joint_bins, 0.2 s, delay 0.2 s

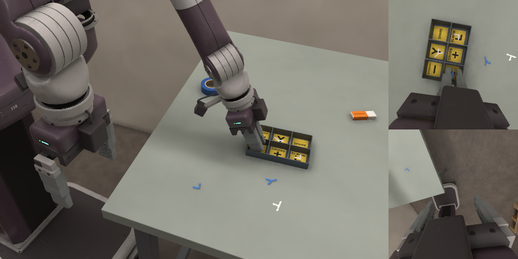R joints 0 24 -10 122 0 44 0, 412 -189 198, 0 0 -100, 0 -100 0, 94. L joints -7 31 50 63 -35 18 48, 579 165 26, 39 13 -91, 17 -98 -7, 13. Torso joints 677. Camera 719 -446 632, -32 66 -68, 89 45 1

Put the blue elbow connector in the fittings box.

128 128 128 128 128 128 128 255 128 125 126 131 131 129 125 35 128
